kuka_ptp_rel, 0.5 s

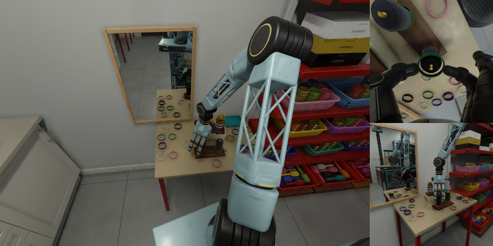R joints 38 40 27 120 -34 29 -112, 592 -152 133, -1 2 -100, -58 81 2, 47, tips 0 -37 160, 30 95 176, 0 34 162, -30 95 176. Torso joints 541. Base. Camera 16 176 955, 66 -24 -71, -34 -94 0

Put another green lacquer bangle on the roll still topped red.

PTP_REL {A1 -4.64, A2 5.78, A3 -5.63, A4 -1.16, A5 -4.20, A6 -5.32, A7 3.91}
GRIP(32.4)
